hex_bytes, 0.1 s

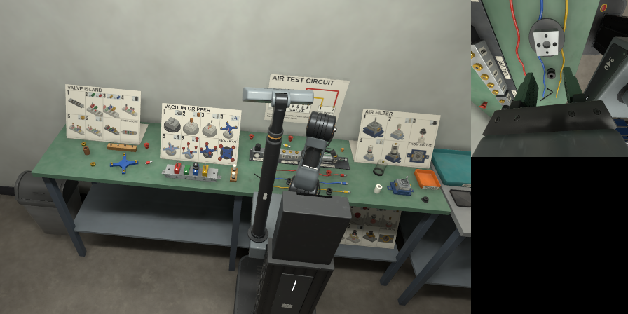R 429 1187 1233, -1 100 0, 14 0 -99, 46. Base. Camera 1323, 4 68 73, 100 -5 0

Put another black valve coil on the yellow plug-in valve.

90A8A58157FB7F88B5828800800800
